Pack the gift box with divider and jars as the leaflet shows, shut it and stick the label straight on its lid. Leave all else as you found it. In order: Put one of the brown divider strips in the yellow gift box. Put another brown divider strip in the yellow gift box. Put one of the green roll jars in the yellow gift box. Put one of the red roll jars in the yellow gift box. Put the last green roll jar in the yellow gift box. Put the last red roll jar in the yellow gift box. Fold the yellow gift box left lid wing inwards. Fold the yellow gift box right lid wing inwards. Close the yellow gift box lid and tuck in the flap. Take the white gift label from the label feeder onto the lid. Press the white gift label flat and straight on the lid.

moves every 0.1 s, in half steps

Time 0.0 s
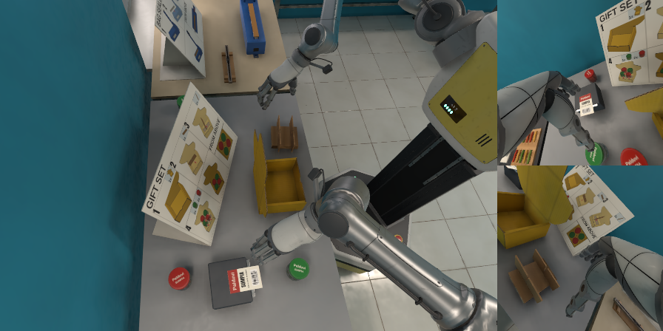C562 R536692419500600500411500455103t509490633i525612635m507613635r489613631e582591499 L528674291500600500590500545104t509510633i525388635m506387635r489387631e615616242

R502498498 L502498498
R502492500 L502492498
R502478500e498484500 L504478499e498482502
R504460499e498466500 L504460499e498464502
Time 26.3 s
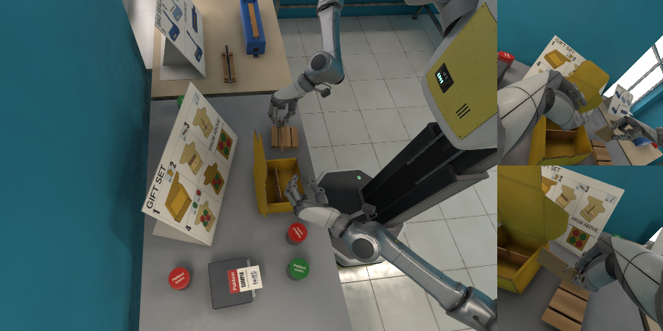C562 R538702400497594467400496495000t517543634i525558635m507557635r489546561e580634503 L547680335483527595598506516017t516466634i526434635m506433635r489456571e653665245

R475474462459498500500t499512496
R481474462459498500500t499512496
R487474461460498498500t499512496m499495498
R492476460460498498500t499512496
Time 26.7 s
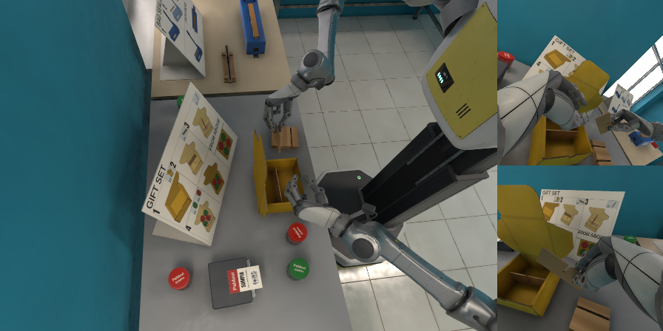C562 R533695390500580440400496494000t517543634i525558635m507557635r489546561e584638504 L547680335483527595598506516017t516466634i526434635m506433635r489456571e653665245

R496476458460498498500t499512496
R500476457458498498500t499512495m500494497e537558489 L502498500
R504478458458498498500t499512495e542566484
R509480457460498498500t499512495e550576475
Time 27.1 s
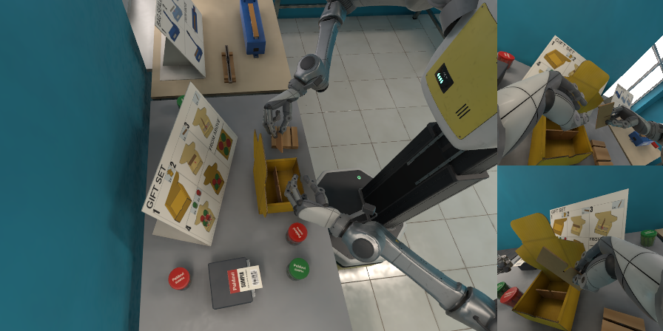C562 R533690381503560420400496494000t517543634i525558635m507557635r489546561e591648502 L547680335483527595599506516017t516466634i526434635m506433635r489456571e653665245

R511480455459500500500t499512496e558586465
R516482452459500500500t499512496e566594454
R518486451460498498500t499512496m499495498e573598443
R522486449460498498500t499512496
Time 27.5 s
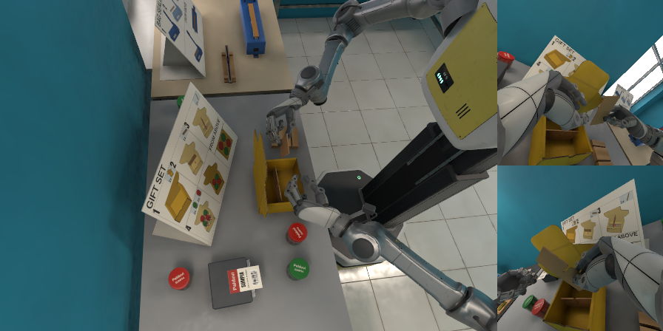C562 R536686370505536407400496493000t517543634i525558635m507557635r489546561e603665494 L547680335483527595598506516017t516466634i526434635m506433635r489456571e653665245

R525486448460498498500t499512496
R529488445460500498500t498512496
R531488445460500498500t498512496
R530488451466500497500t498512495
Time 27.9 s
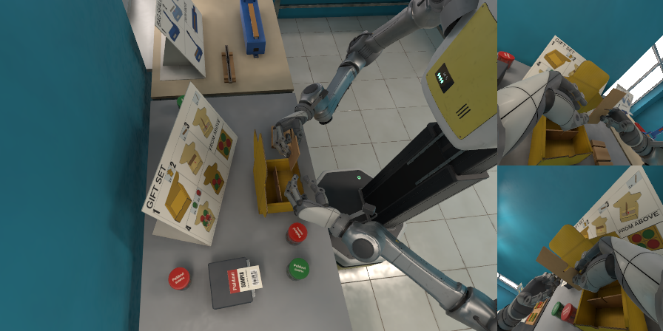C562 R541682359506509401400495494000t517543634i525558635m506557635r489546561e620683477 L547680335483527595598506516017t516466634i526434635m506433635r489456571e653665245

R524488460474500499500t498512495
R515492476486500499500t498512495
Rt498512496
R502498500498500500500t498512496
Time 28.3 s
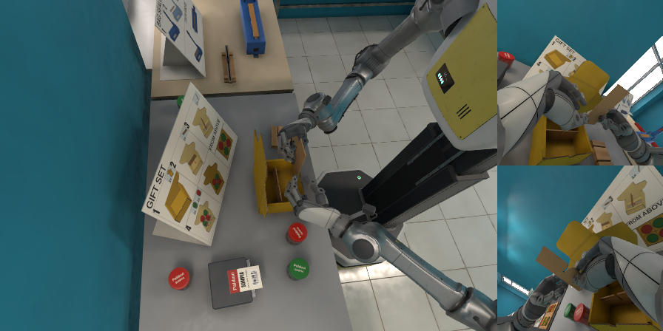C562 R544681354506501400400496494000t517542634i525558635m506557635r489546561e627689467 L547680335483527595598506516017t516466634i526434635m506433635r489456571e653665245

Rt498512496
Rt498512496
Rt498512496 L503498505
Rt498512496 L502498519500496498500
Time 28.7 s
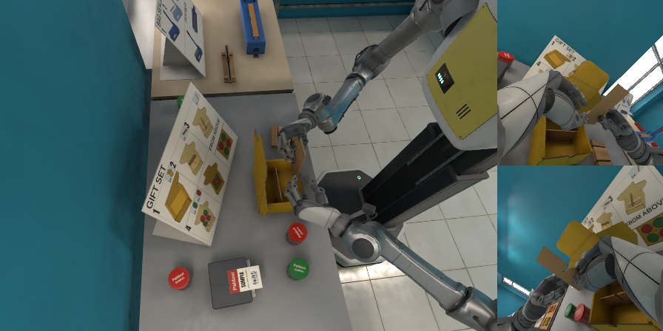C562 R544681354506500400400496494000t517542634i525558635m506557635r489546561e627689466 L547680336483527595598506516017t516466634i526434635m506433635r489456571e653665245

Rt497512496 L501498537501492496500
Rt497512496 L499498545
Rt497512496 L498498540
Rt497512496 L497498524
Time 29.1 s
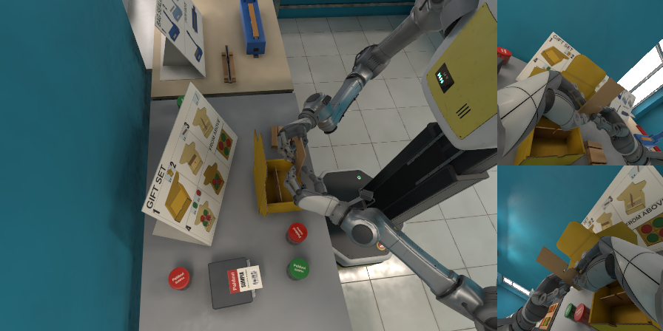C562 R544681355506500400400496494000t517543634i525558635m506557635r489546561e627689466 L546680344480527594598504520017t516466634i526434635m506433635r489456571e652670251

Rt497512496
Rt497512495 L502498500
Rt497512495 Lt500498500i500501500m500501500
Rt497512495 Lt501495500i500504500m500504500
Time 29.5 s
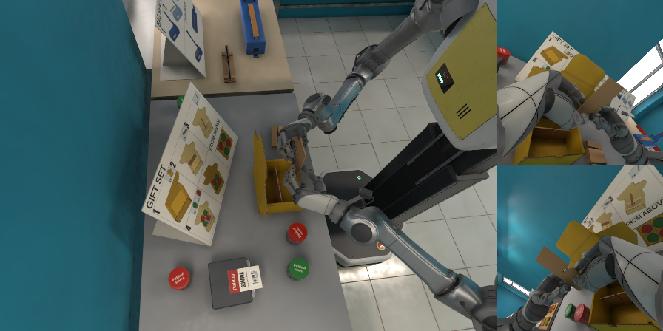C562 R544681354506500400400496494000t517543634i525558635m506557635r489546561e627689466 L546680344480527594598504520015t516465634i526434635m506434635r489456571e652671251

Rt497512496 Lt501495500
Rt497512496 Lt501495500i500504500m500504500
Rt496512496 Lt501496500i500504500m500504500
Rt496512496 Lt501496500i500505500m500504500
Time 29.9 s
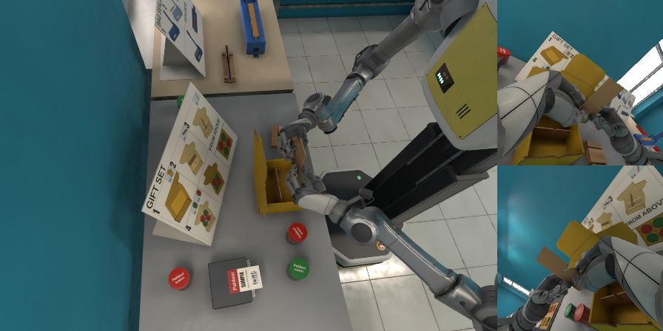C562 R544681354506500400400496494000t517542634i525558635m506557635r489546561e627689466 L546680344480527594598504520003t517459634i526440635m506439635r489456571e652671251

Rt496512496 Lt501496500i500505500m500504500
Rt496512496 Li499502500m500504500
Rt496512496 Lt500499500m501500500
Rt496512496 Lt501493497i499504498m500502498r500500499
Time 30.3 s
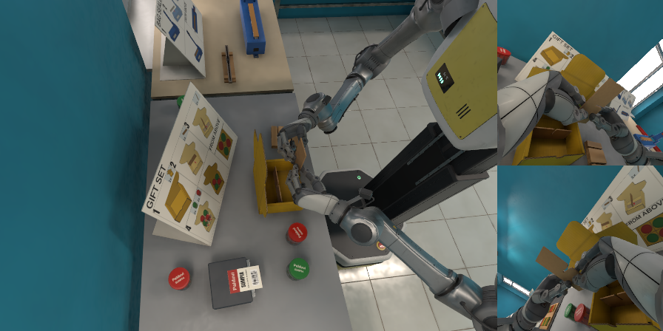C562 R544681355506500400400496494000t517542634i525557635m506557635r489546561e627689467 L546680344480527594598504520001t517458635i526441636m507441636r489456571e652671251

Rt496512496 Lt501487495i499506497m500504497r500500497
Rt496512495 Lt501485494i498508497m499506497
Rt496512495 Lt501486495r500500497
Rt496512495 Lt501487495r500500497
